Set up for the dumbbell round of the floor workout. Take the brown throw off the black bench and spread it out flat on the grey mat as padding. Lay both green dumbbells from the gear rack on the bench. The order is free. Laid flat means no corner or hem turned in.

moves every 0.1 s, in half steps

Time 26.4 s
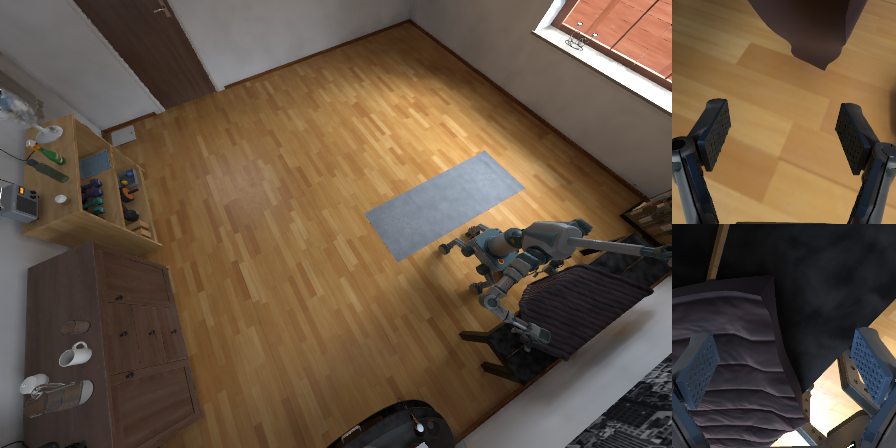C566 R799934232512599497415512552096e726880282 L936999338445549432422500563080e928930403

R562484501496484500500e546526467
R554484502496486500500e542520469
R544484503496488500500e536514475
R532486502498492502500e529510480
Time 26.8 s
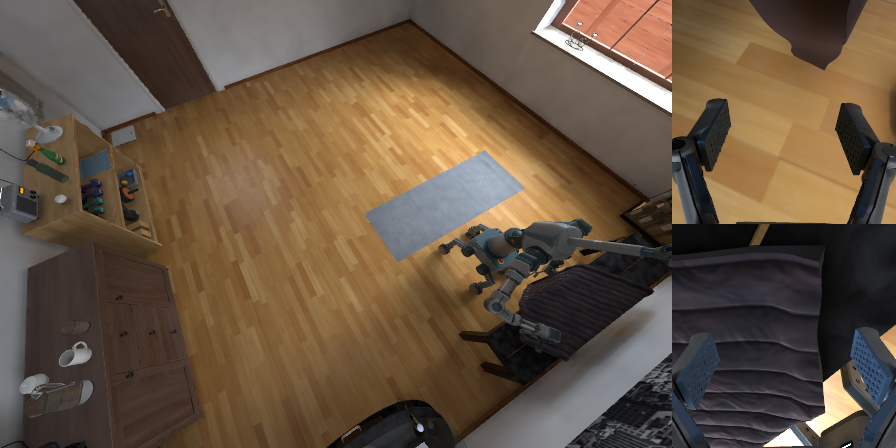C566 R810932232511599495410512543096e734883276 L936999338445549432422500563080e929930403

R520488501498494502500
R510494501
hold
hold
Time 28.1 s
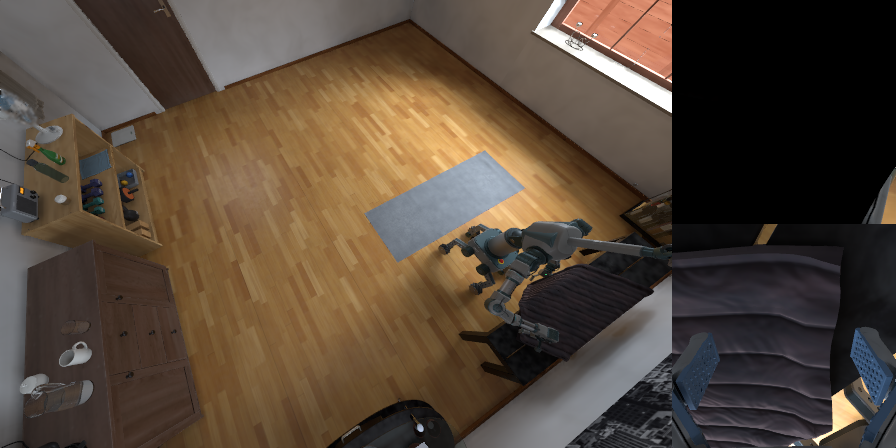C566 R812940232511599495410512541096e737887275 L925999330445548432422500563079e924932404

R500540502 L445502464
R500536500498500500500 L452502471
R500530500 L464500477
R500522502 L473500484
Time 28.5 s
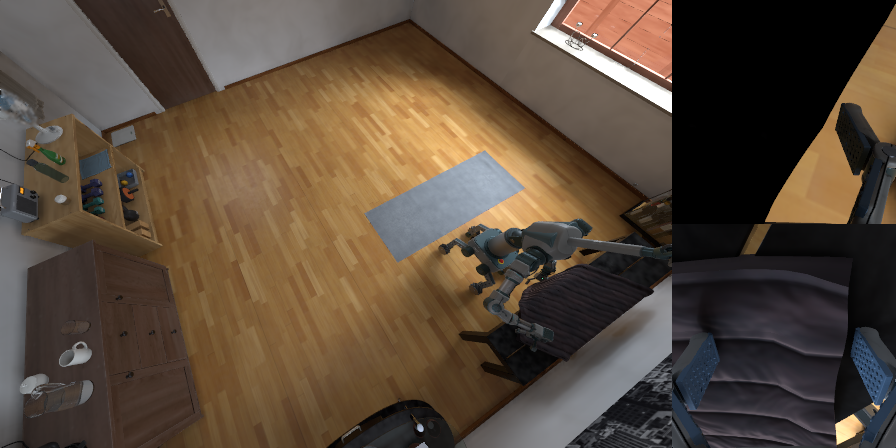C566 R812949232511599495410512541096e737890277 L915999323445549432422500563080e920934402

R500514502 L481498489
R500504502500500500473 L490498495500500500474
R498494502
R498486502500500502460 L498498500500500500460
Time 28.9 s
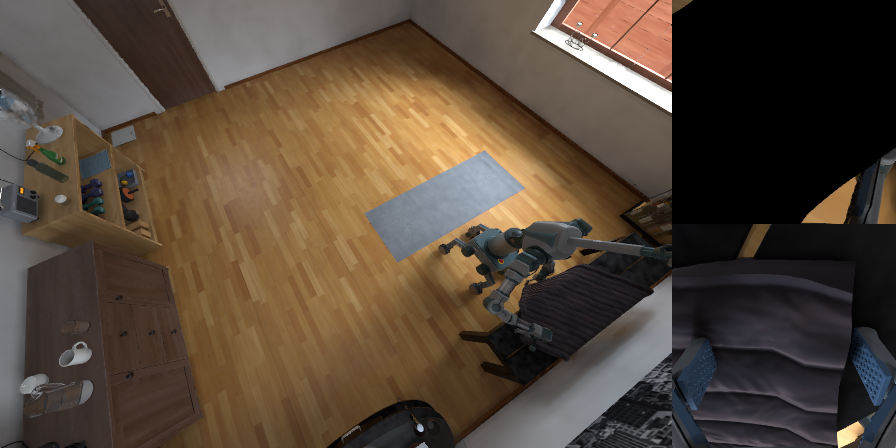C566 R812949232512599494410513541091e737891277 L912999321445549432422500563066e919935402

R498484502500500502490 L500496500500500500490
R496492502502500502490 L500496500500500500490
R498494502502500502490 L500496500500500500490
R500490502500500502490 L500496500500500500490
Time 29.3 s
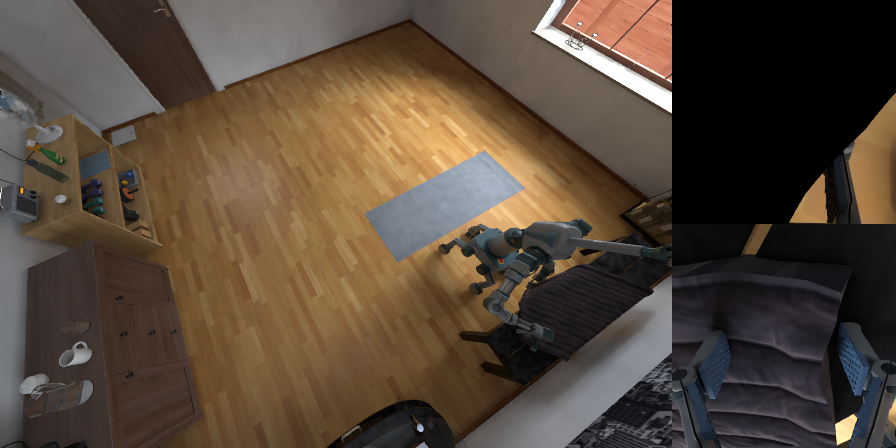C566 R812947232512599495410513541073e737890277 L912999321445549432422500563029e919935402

R498492502500500502490 L500496500500500500490
R498496502500500500490 L500496500500500500490
R500496502500500500490 L500496500500500500490
R498498502500500500490 L500498502500500500491
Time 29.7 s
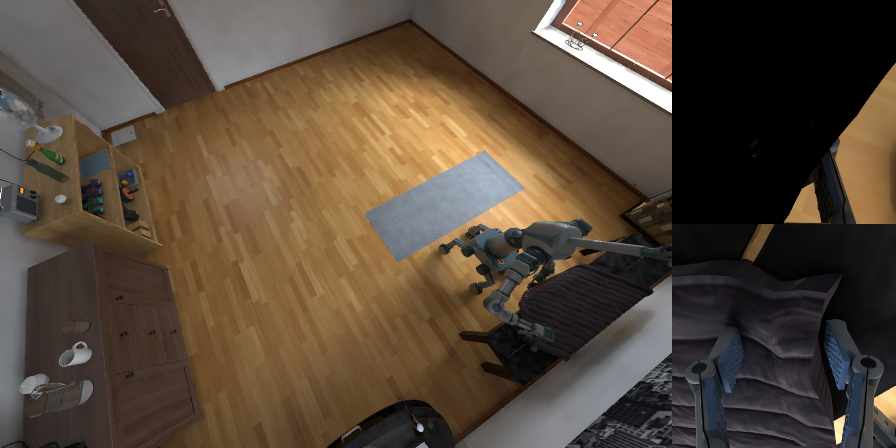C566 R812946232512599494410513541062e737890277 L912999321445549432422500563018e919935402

R498500502500500500490 L500498502500500500491
R498498502502500502490 L498496500500500500493
R498500502502500502490 L498496500500500500494
R498502502500500502490 L500498500500500500494
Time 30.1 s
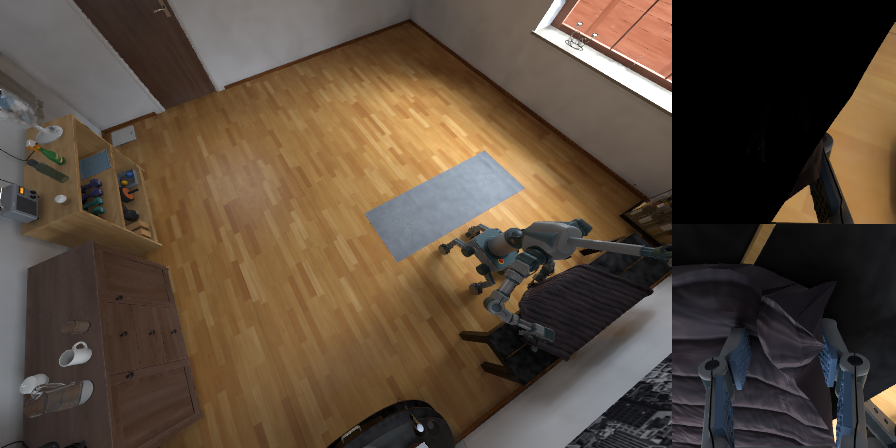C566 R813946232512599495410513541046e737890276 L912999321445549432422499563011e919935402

R496502502500500502490 L500496500498500500494
R496504502502500502490 L500496500500500500495
R496504502502500502490 L500496500500500500500
R496504504500500502490 L500496500
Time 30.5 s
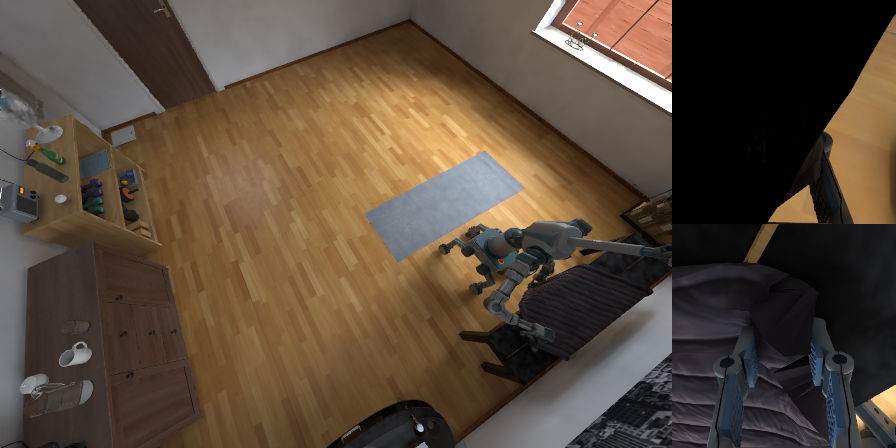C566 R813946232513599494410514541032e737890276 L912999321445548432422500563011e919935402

R494504504500500502490
R496504502502500502490
R496506502502502502490
R496506502502502502490
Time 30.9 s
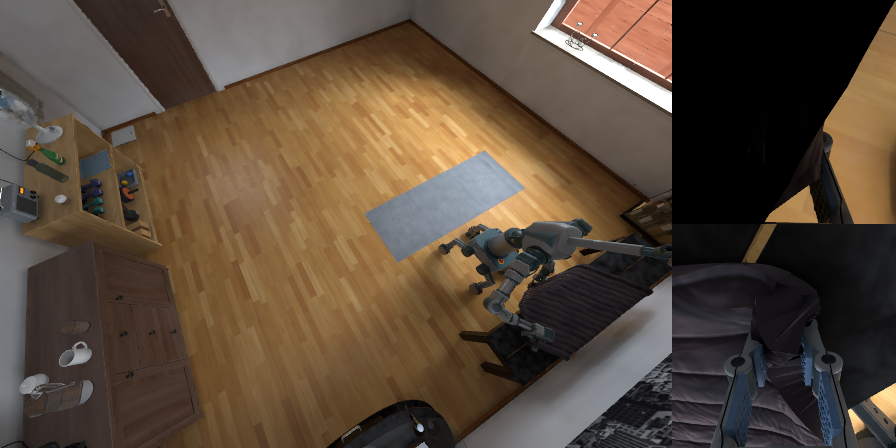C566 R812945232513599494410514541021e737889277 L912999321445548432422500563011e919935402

R496506502500500502490
R498506502500500502490
R498508502500500502491
R498508502502500502491
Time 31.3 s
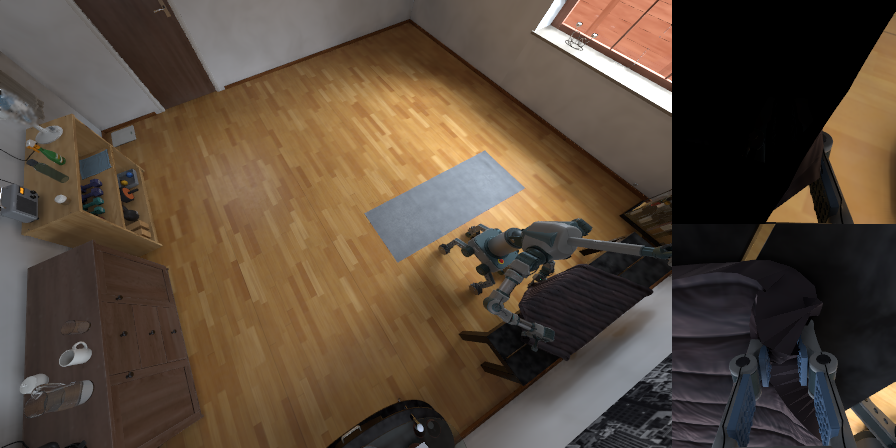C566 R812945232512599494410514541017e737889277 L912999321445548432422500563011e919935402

R498508502502500502492
hold
hold
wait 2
R498500502 L496486506
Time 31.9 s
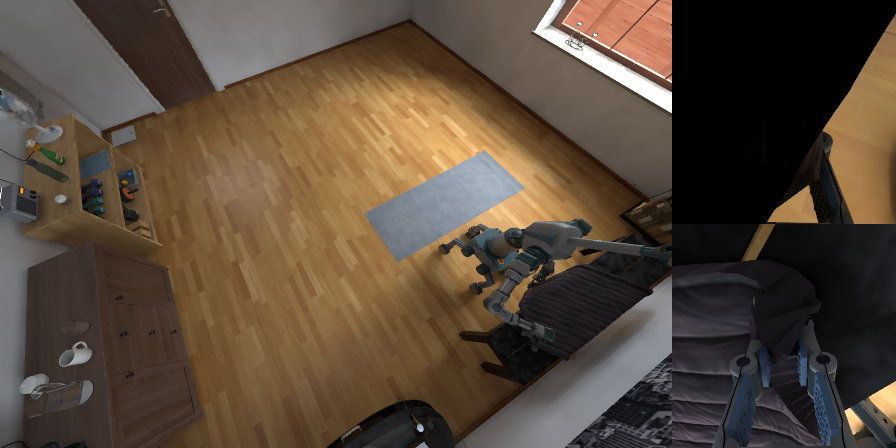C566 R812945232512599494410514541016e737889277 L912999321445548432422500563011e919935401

R498490502 L493474515
R498474502 L488456525
R500460500 L482436533500500500500
R500448500500504500500e503482490 L485418539504498498500
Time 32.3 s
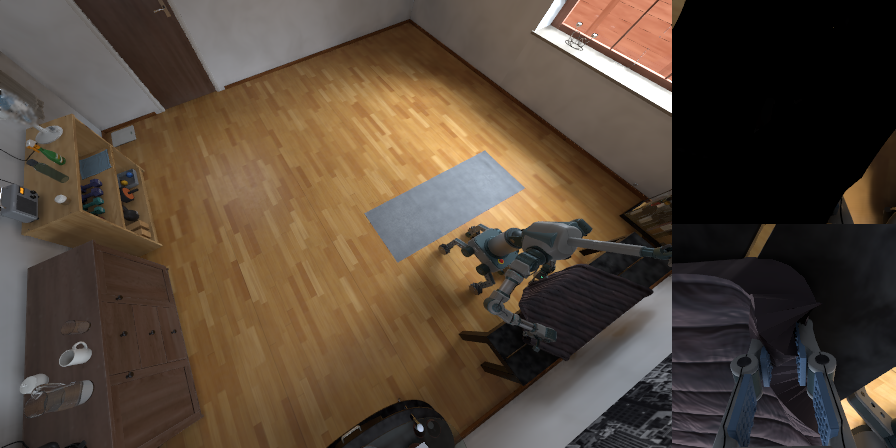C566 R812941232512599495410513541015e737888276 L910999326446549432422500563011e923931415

R500446500500506500500 L489408539510494495500
R500450500500508500500 L498404532516490493500
R502460498500510500500 L504408526522488492500e598408531
R502470498500510500500 L509422519522488492500e596412501
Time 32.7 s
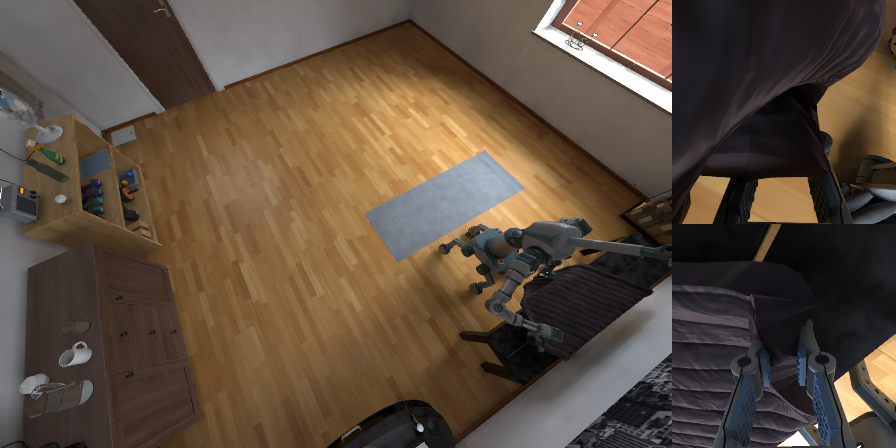C566 R812931232512599494412513546015e737884274 L909997332453560435418498558010e940914430

R500476500500510500500 L509436513518490493500e574428491
R500482500498510500500 L509442509516490495500e538452503
R500478498498510500500 L509436507518488495500e504476526
R500472498500512500500 L513422511523486490500e485486543
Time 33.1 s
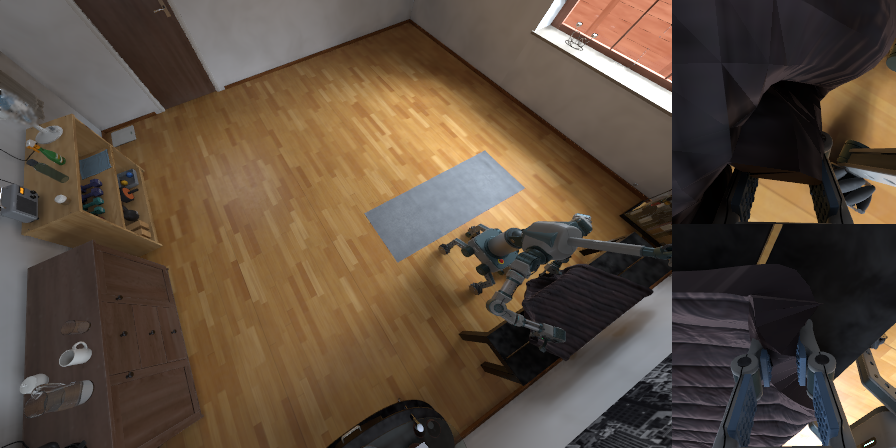C566 R813927231511599492415514551015e737883274 L910984335460570441414495551010e949902432

R500470498500514500500 L519408513529482486500e477494544
R500468498498516500500 L523402514531480484500e476502534
R502468498498516500500 L521402515531480484500e466526523
R502468498500516500500 L521400513529482484500e436564509
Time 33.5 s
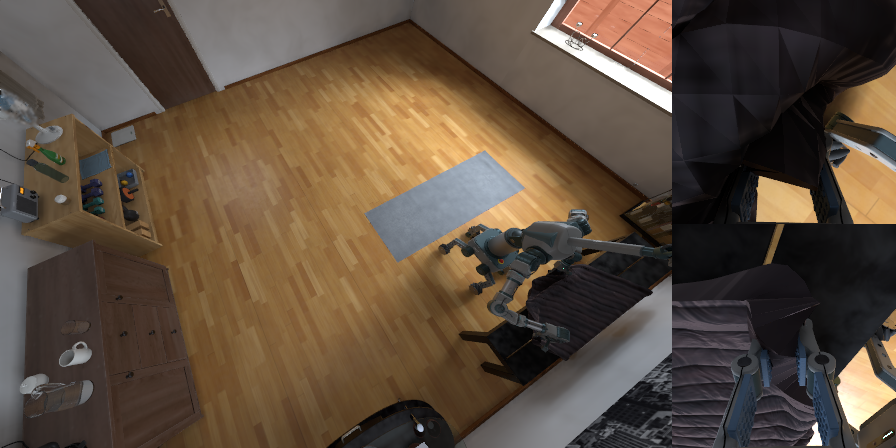C566 R813921230511599490421514560015e738882272 L914964338475585453408495539010e944901440

R502466498500514500500 L523402510527482484500e417596484
R502466498498514500500 L526406504525482486500e420608448
R506468498496514498500 L533412490519486487500e444596416
R508468497496514496500 L542418473509490487500e477568399
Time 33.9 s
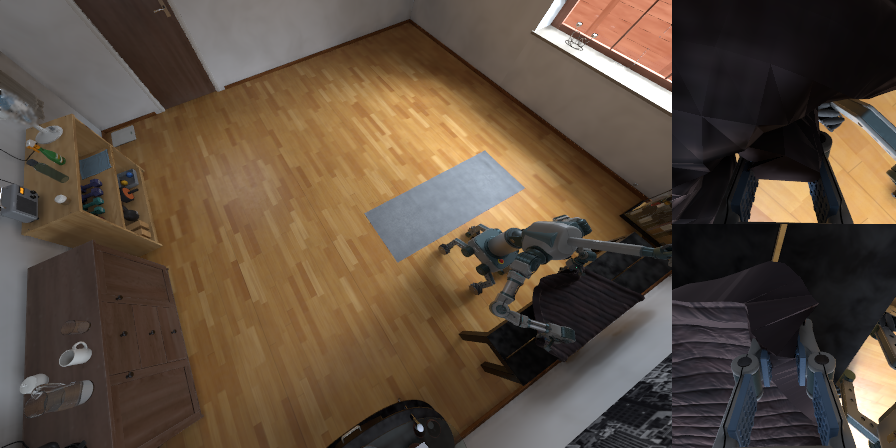C566 R814914229510599488427515567015e740881271 L920944339489594466404499528010e930920433

R512466497494512496500 L549424458501492488500e507542397
R514466497494510496500 L556428446493494488500e527518404
R516468497494510494500 L560428440489494489500
R514466497492510495500 L562428439487496489500
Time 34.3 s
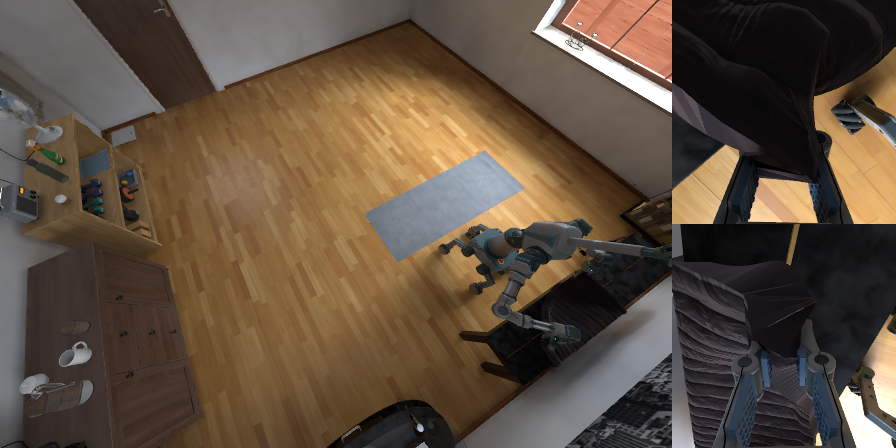C566 R817908228512598483433520572015e742881269 L932928329498593464403507523010e935925413

R514466497492510495500 L562430439487496487500
R516464497494510494500 L562430439487496487500
R516464497494510494500 L562428439485496487500
R514466497492510497500 L562428439485496487500
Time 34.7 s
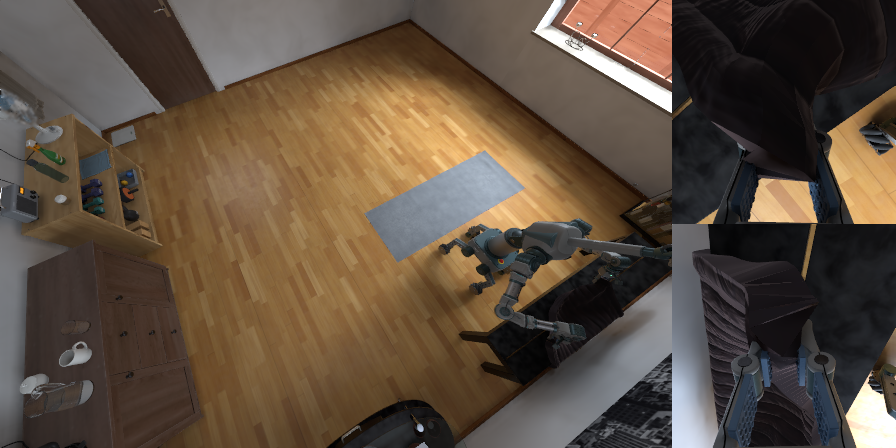C566 R821902227514596478439526575015e745880267 L945914316507590456403516519010e944919398

R514464497492510497500 L560428440485496487500
R516458493492510495500e519490487 L558426442485496487500
R517448487489508493500e513474485 L556422444485496487500
R518434477487506493500e519466481 L550416448483498487500
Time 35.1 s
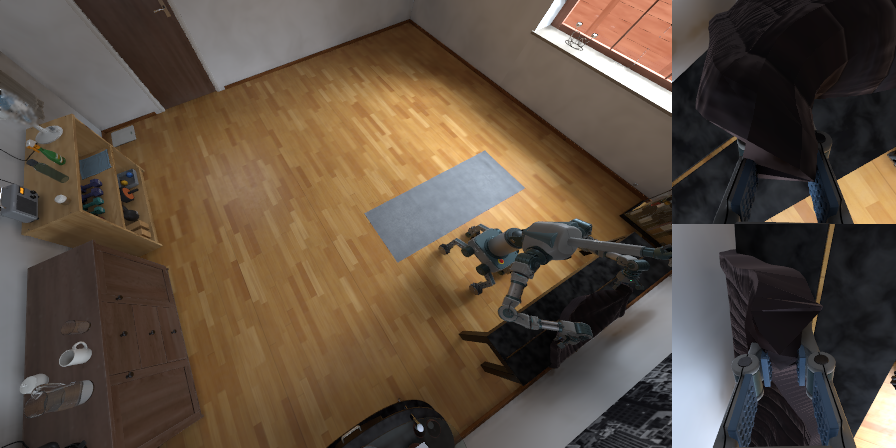C566 R825894225516594471445533577014e748877265 L958899303515585449404525515010e951911385

R520422466487504493500 L545410451481498487500
R523410460485502491500e536466475 L539406453479500487500
R525402454483502491500e532452476 L537402455479500487500
R525396452481502491500e536452477 L535400455479500487500
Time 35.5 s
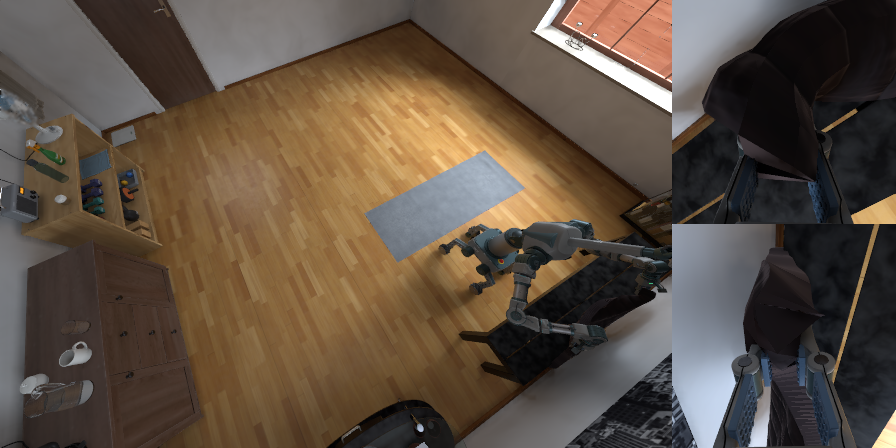C566 R830877216520590462448542574014e754868260 L967880293521577439407534511010e956902375

R525396452481500489500e543460479 L535400455479500487500
R525398452481500489500e543464483 L535400455479500487500
R524398450481500489500e547460483 L535400455479500487500
R524396450479500489500e549456484 L535398457479500487500
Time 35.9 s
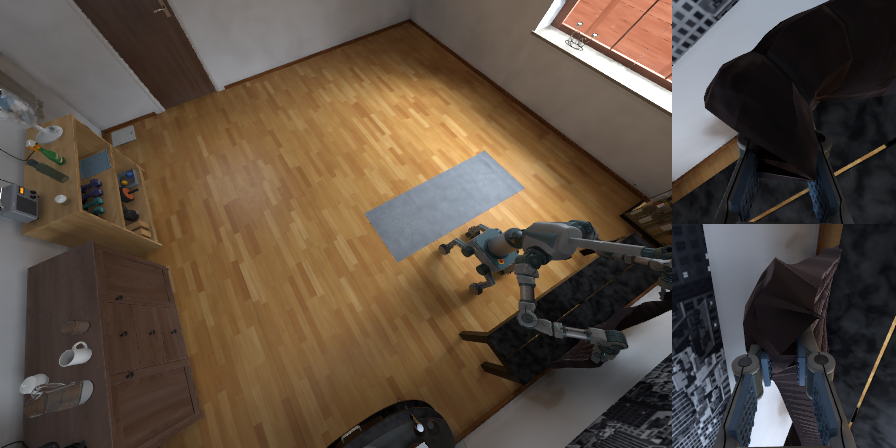C566 R836857205526584453452554569014e764859256 L975860283526567430409541506010e959890365

R523402452479500491500 L533404457479500487500
R521412458481500491500 L529412462479498489500
R518426469485500493500 L524428470483498491500
R510446477488500495500 L517448481487500491500
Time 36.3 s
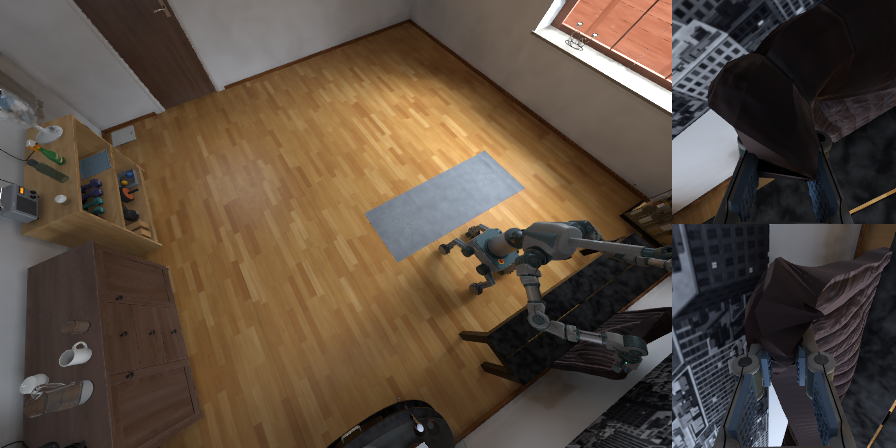C566 R841840196530578445454563563014e772850254 L982843275529557424412547501010e960880358

R505464488 L509466489
R502480496494500496500 L504480496494500496500
hold
hold
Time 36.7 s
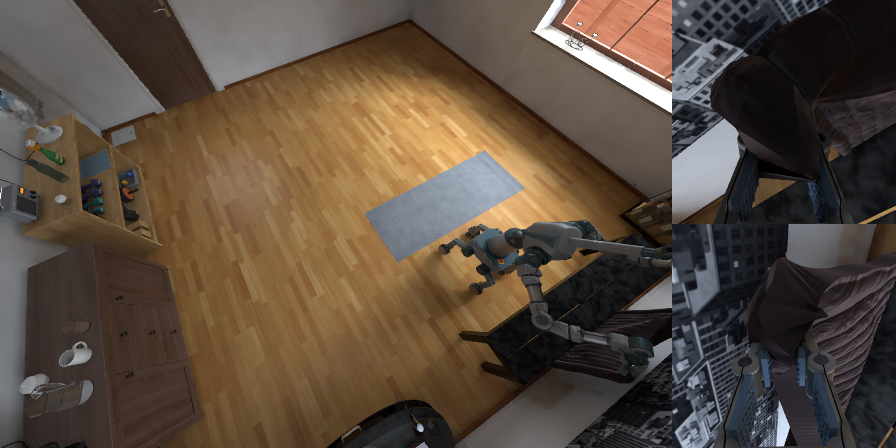C566 R842836194531576442455565561014e774849254 L983840273530554422413549500010e960878357

hold
L498494504
L498494504498498498500
hold
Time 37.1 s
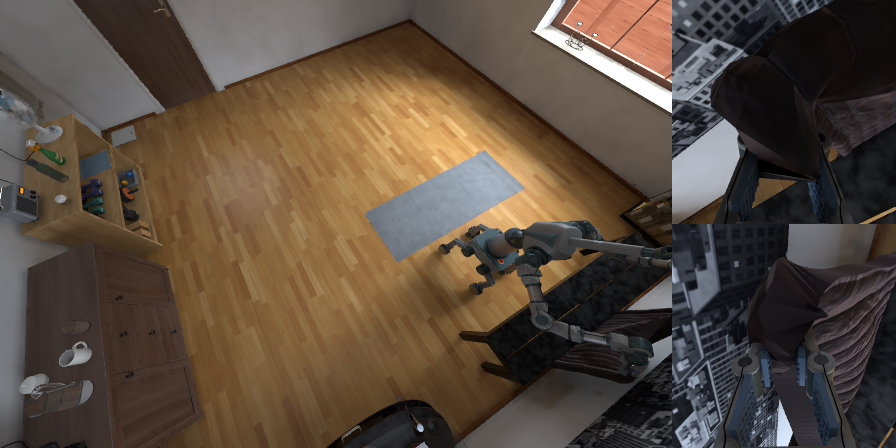C566 R842836194532575442455565561014e774849254 L983840273530554422413549500010e960878357

hold
hold
hold
hold
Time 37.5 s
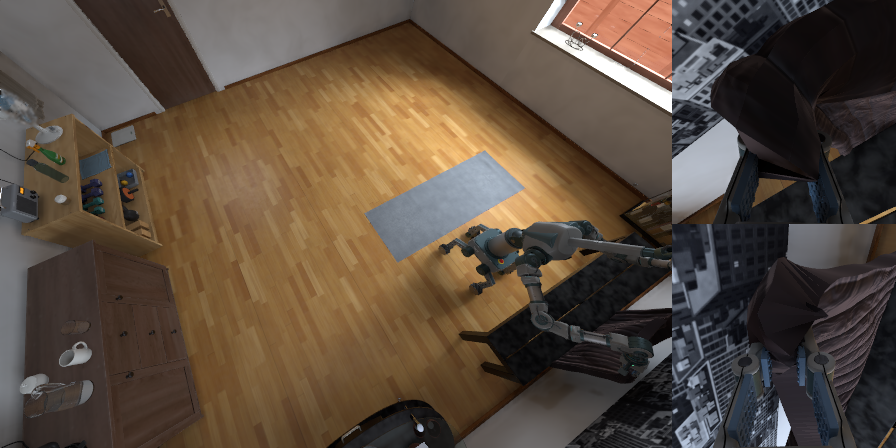C566 R842836194532575442455565561014e774849254 L983840273531554422413549500010e960878357

hold
hold
hold
hold
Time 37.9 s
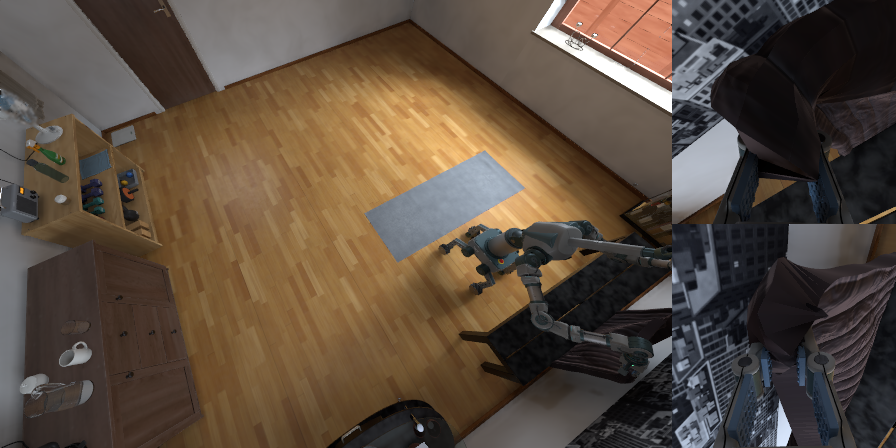C566 R842836194532575442455565561014e774849254 L983840273530554422413549500010e960878357

hold
hold
hold
hold
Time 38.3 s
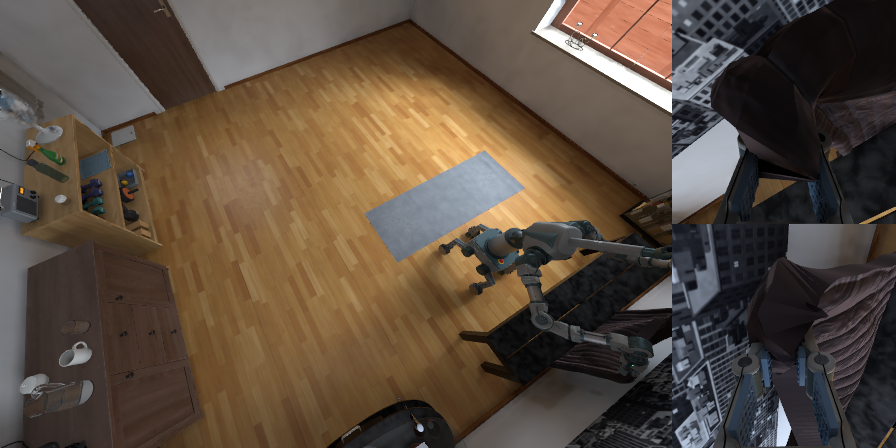C566 R842836194532575442455565561014e774849254 L983840273530554422413549500010e960878357

hold
hold
hold
hold
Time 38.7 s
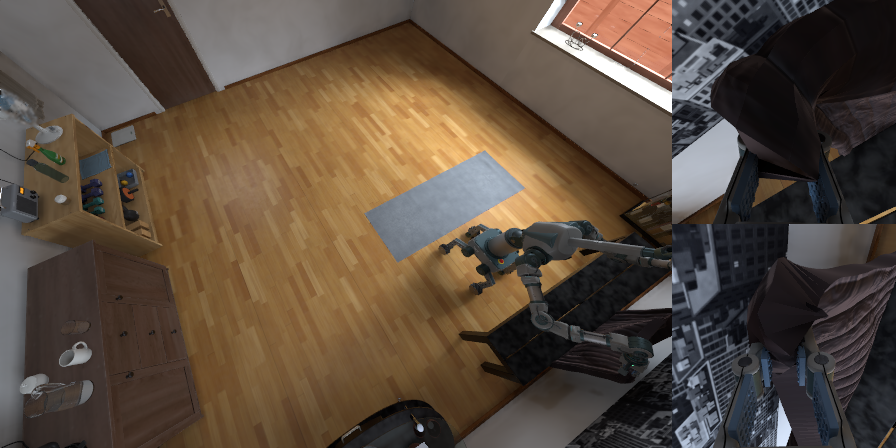C566 R842836194532575442455565561014e774849254 L983840273530554422413549500010e960878357

hold
hold
hold
hold
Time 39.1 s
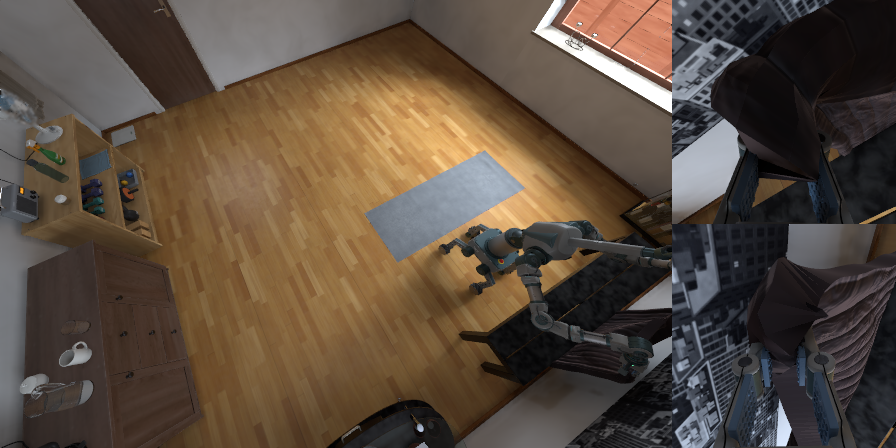C566 R842836194532575442455565561014e774849254 L983840273530554422413549500010e960878357

hold
hold
hold
hold
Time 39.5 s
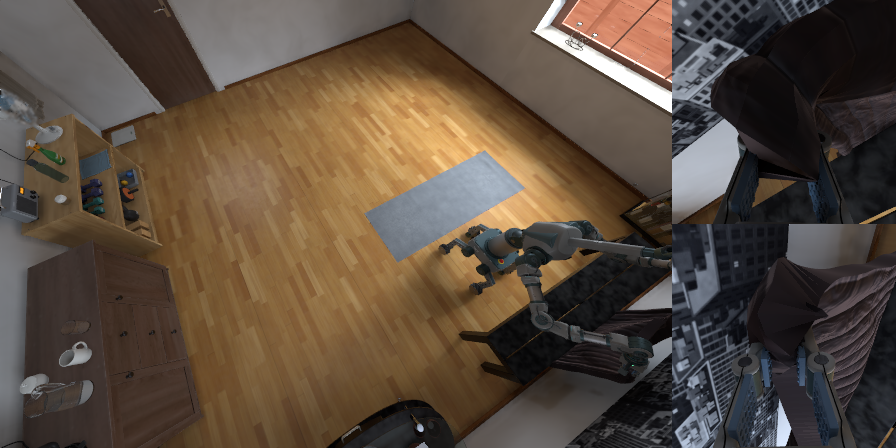C566 R842836194532575442455565561014e774849254 L983840273530554422413549500010e960878357

hold
hold
hold
hold
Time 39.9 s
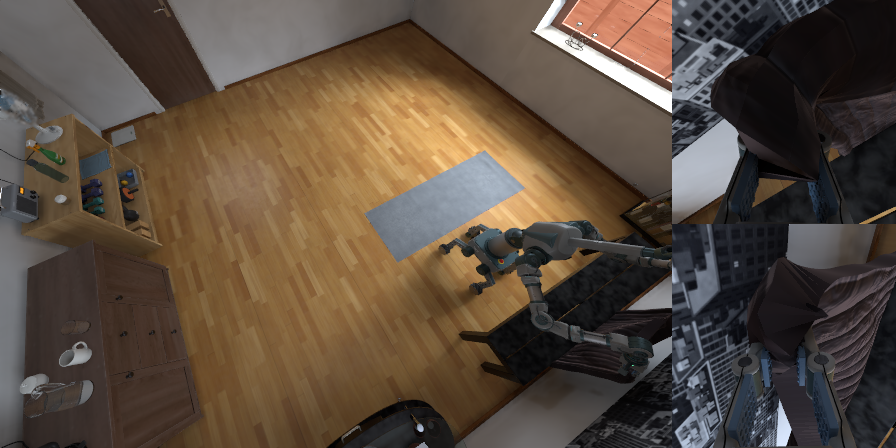C566 R842836194532575442455565561014e774849254 L983840273530554422413549500010e960878357

hold
hold
hold
hold
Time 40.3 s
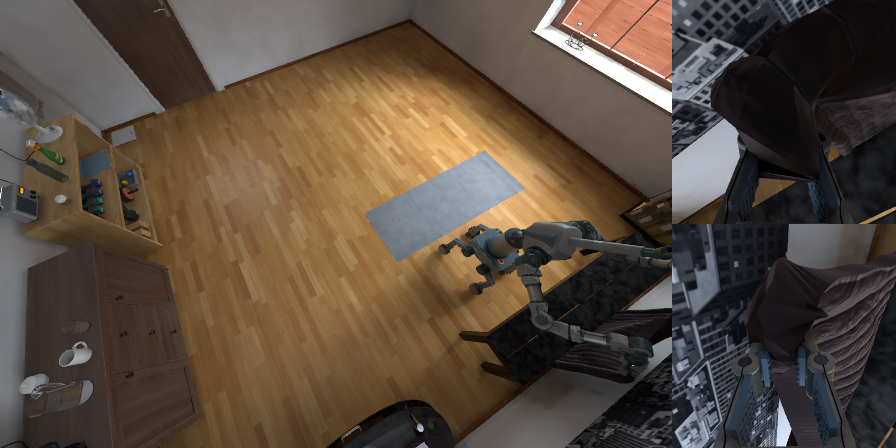C566 R842836194532575442455565561014e774849254 L983840273530554422413549500010e960878357

B499500501
B494501503
B484503508
B474504513
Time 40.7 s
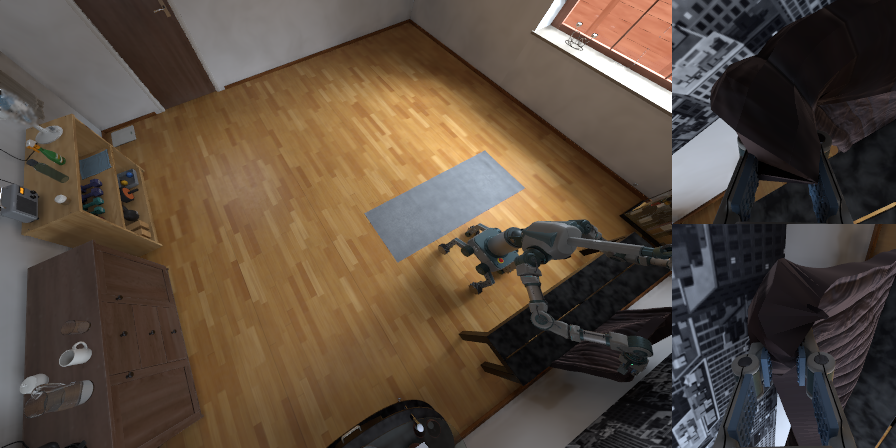C566 R843837196532576443455565561014e775849256 L983840277531555422413549499010e959878361

B464506518
B456507522
B448508526
R498492506498500500500 B442508530
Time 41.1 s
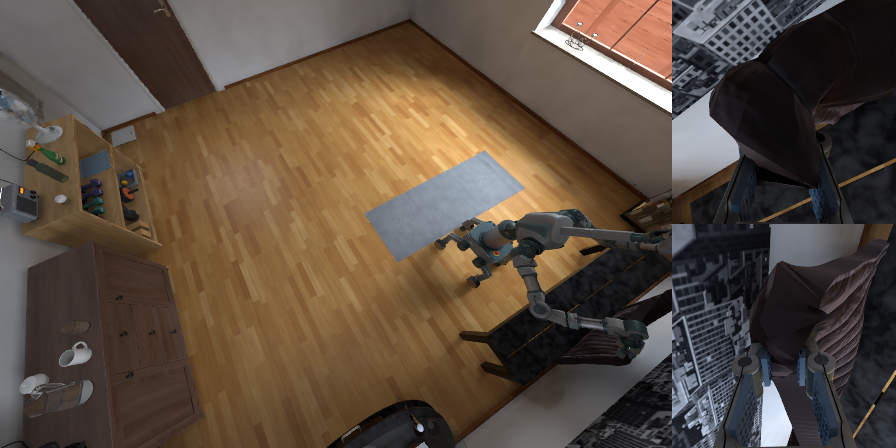C566 R850836216536575445451565558015e777849271 L984840305536554424413549494009e955878387

B437509532
B434509534
B432509535
B432509536
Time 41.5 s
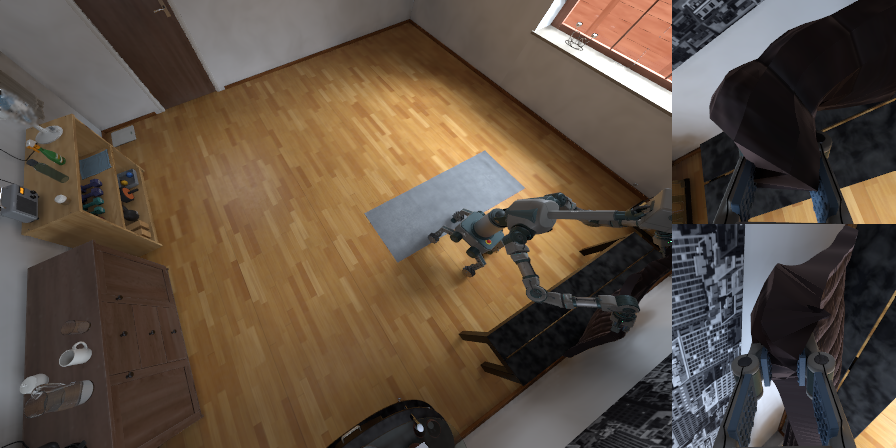C566 R857836246541575448446565553015e779849293 L982840349544554428414549485009e944878427

R496494502 B433510535
B436510533
B440509531
B446508528
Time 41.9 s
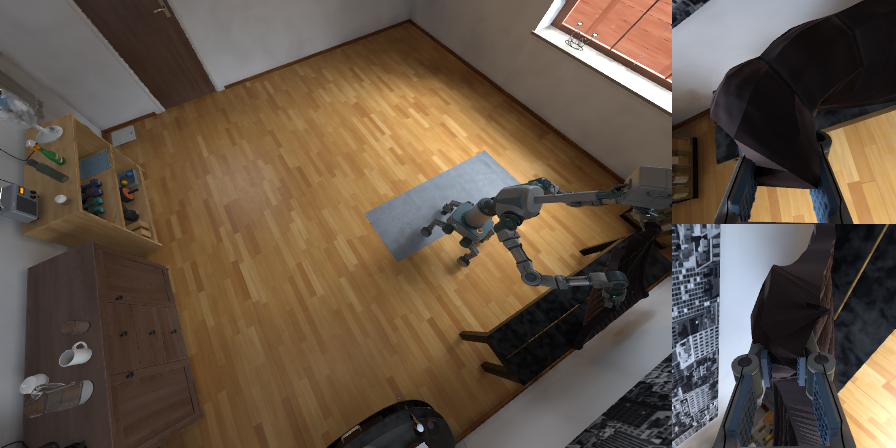C566 R861835277546575453441566547015e779849315 L975840391551554432416549476009e930878465

B453507524
B461506520
B470504516
B480503511
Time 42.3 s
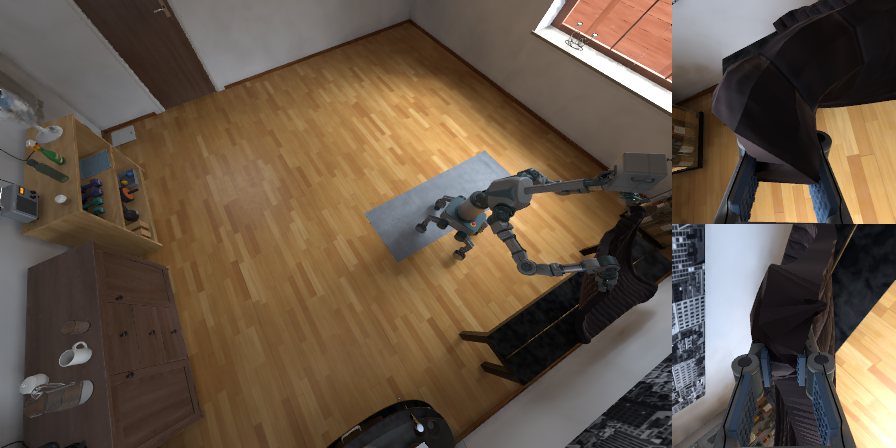C566 R862835296549575455438566543015e777849329 L968840418555554436418549471009e919878488

B490502505
B497502504
B499503508
B497505516
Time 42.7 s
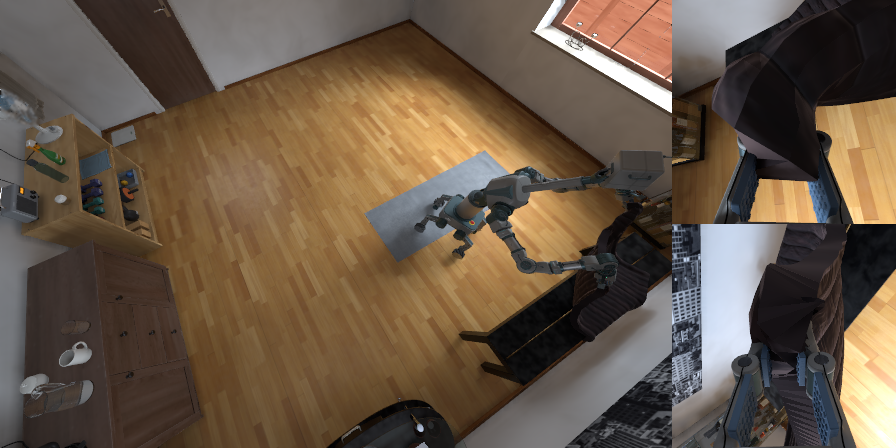C566 R864836299550575457437565542015e779849332 L968840423556554437418549470009e917878494

B495509525
B493512533
B492515540
B490517548
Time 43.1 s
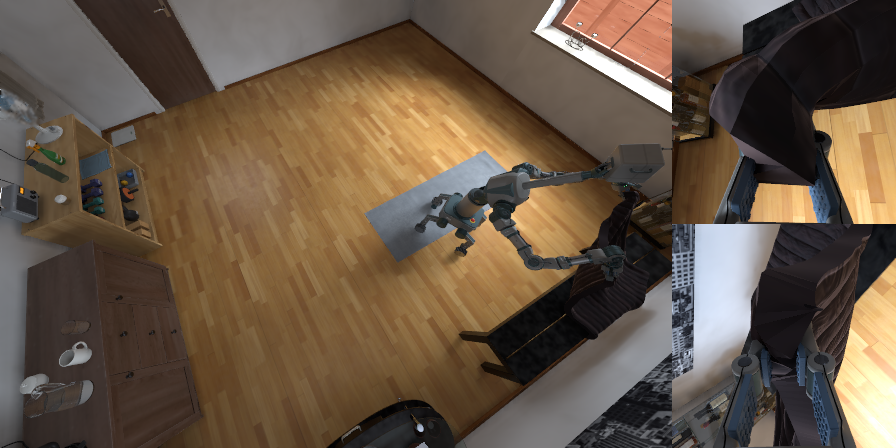C566 R881836314554575462434566536015e794849339 L973840447562554443422549462009e916878513

B488519555
B487520562
B486522567
B485524572
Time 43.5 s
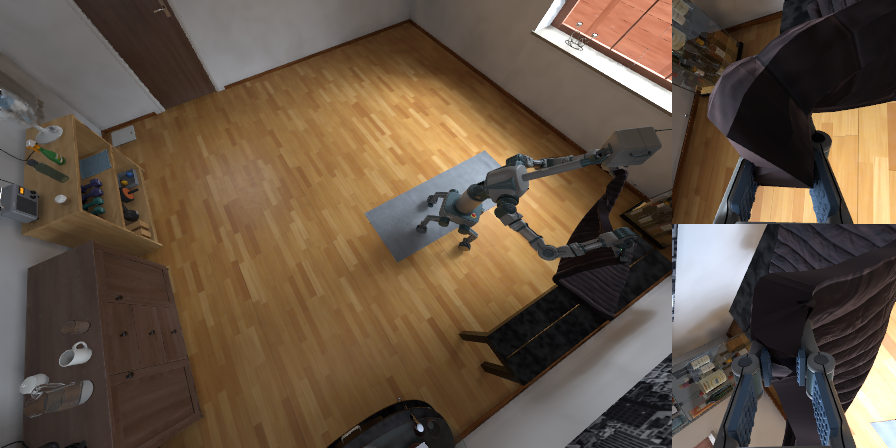C566 R911836347560575472428566523014e820848355 L977840494571554455430549449009e909878548

B483526576
B483527579
B482527581
B482527583
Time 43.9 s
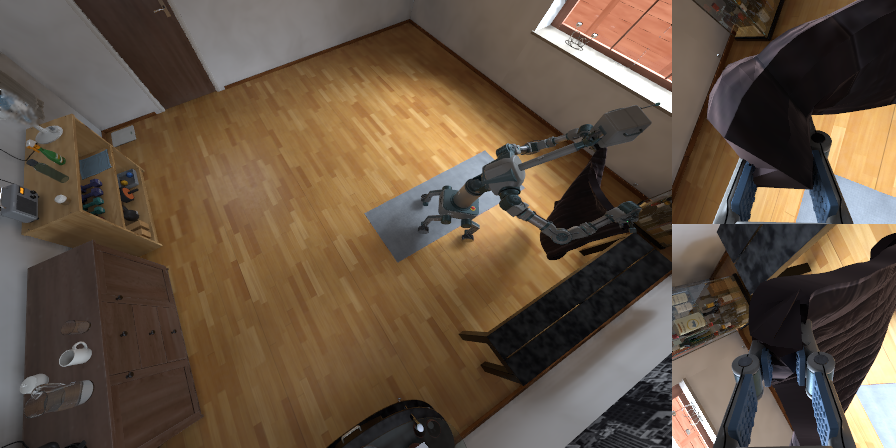C566 R939836396564575487425565506014e849849383 L970840555580554472444549434009e891878592

B482528584
B482528584
B482528583
B482527580
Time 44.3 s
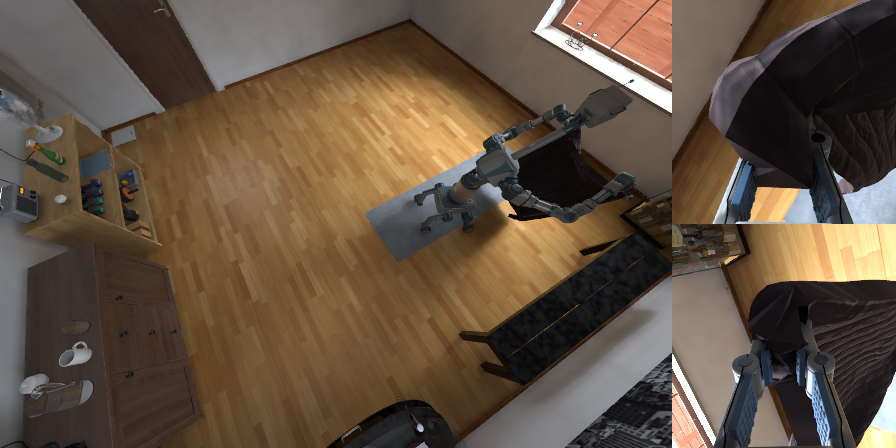C566 R956836455565576503425565487014e873849420 L946840617584554493462549422009e861878632

B483526577
B484525574
B485523570
B486522565
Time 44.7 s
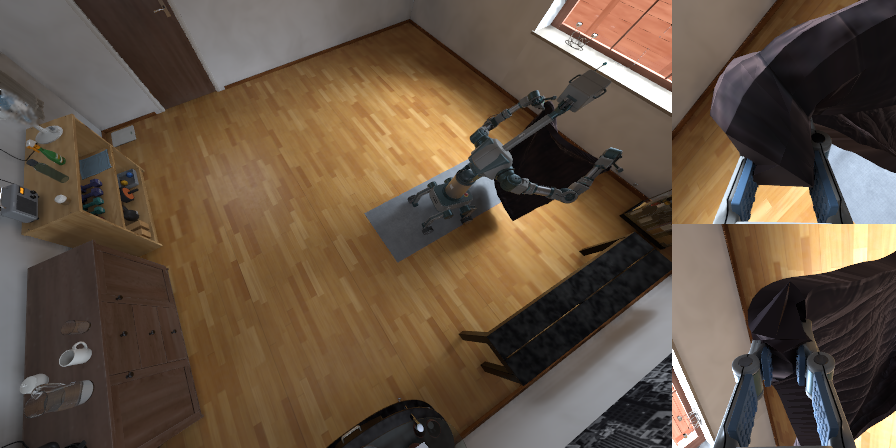C566 R958835510564575517430565471014e885849456 L913840665583554512480549415009e826878661

B488520559
B489518552
B491515545
B492513538
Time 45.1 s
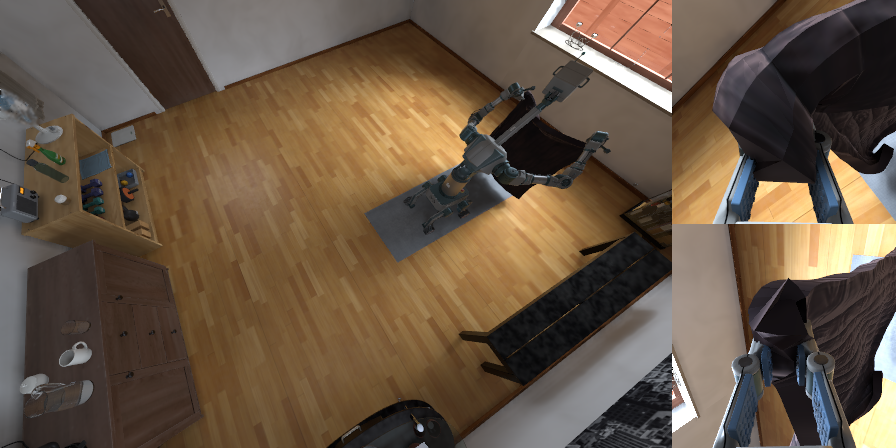C566 R952836548560575527436565460014e888849483 L882840694581554525494549413009e798878676

B494510530
B496507521
B498504513
hold
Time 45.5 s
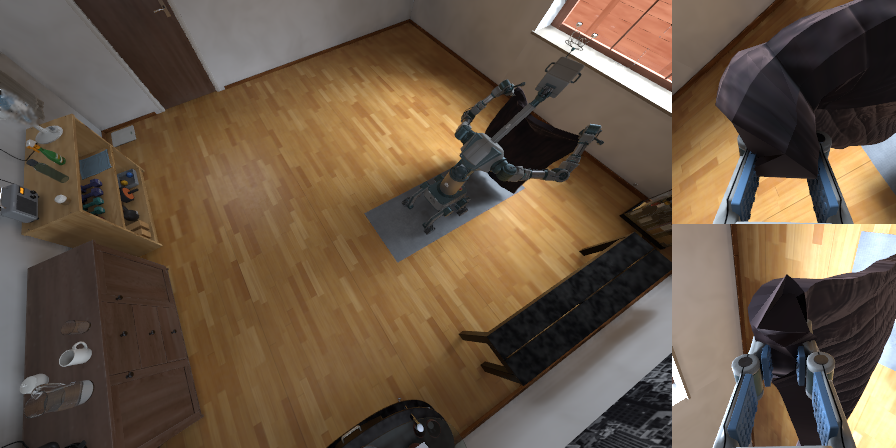C566 R948836564558575531439566456014e889849495 L868840705579554531500549413009e785878681

hold
R498496496500500500500 L498494496500500500500
hold
hold
